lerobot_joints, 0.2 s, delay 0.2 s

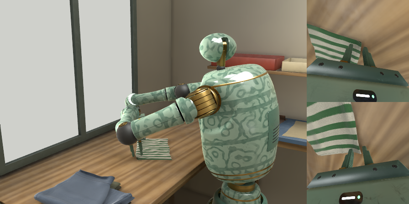R joints 90 -3 -89 27 115 -105 -60, 643 -98 28, -12 -8 -99, 83 54 -14, 27. L joints 76 31 -75 95 111 -111 -140, 496 123 29, -14 -8 -99, 83 54 -16, 30. Torso joints 211. Base. Camera -390 1366 685, 52 -82 -25, -84 -53 -1
{"right_j1.pos": 90.5, "right_j2.pos": -2.6, "right_j3.pos": -88.9, "right_j4.pos": 26.9, "right_j5.pos": 115.0, "right_j6.pos": -105.0, "right_j7.pos": -60.0, "right_grip.pos": 25, "left_j1.pos": 75.6, "left_j2.pos": 30.9, "left_j3.pos": -75.0, "left_j4.pos": 95.0, "left_j5.pos": 111.1, "left_j6.pos": -111.3, "left_j7.pos": -139.9, "left_grip.pos": 28, "t1.pos": 210.8, "forward.pos": 0.0, "left.pos": 0.0, "turn_left.pos": 0.0}

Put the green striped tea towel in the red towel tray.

{"right_j1.pos": 91.2, "right_j2.pos": 1.1, "right_j3.pos": -88.6, "right_j4.pos": 34.2, "right_j5.pos": 113.1, "right_j6.pos": -100.8, "right_j7.pos": -58.4, "right_grip.pos": 32, "left_j1.pos": 77.1, "left_j2.pos": 31.2, "left_j3.pos": -75.7, "left_j4.pos": 96.9, "left_j5.pos": 108.3, "left_j6.pos": -112.3, "left_j7.pos": -137.8, "left_grip.pos": 32, "t1.pos": 210.8, "forward.pos": 0.0, "left.pos": 0.0, "turn_left.pos": 0.0}
